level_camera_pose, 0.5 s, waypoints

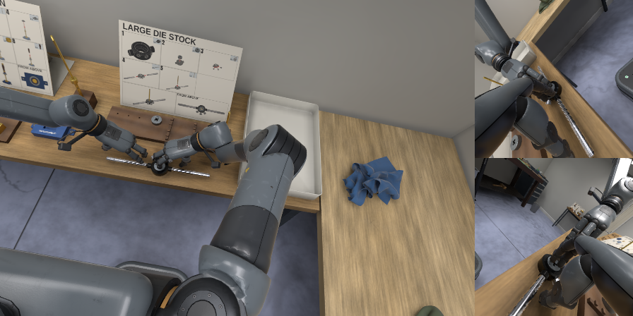R -83 849 410, -26 97 -2, -95 -26 -17, 57, tips 17 10 124, 27 84 125, 6 84 125, -13 40 67. L -232 810 417, -4 99 14, -98 -7 18, 96, tips 17 13 122, 29 -106 123, 6 -107 125, -13 -40 67. Base. Camera 882, 16 87 47, 98 -18 0
R479712352474597498405474483057t500500500i500500500m500500500r500500500 L442702354496599514402493518096t500500500i500500500m500500500r500500500 B500500500

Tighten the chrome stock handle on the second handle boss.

R479715352r500499500 L442701359484578560403477504096
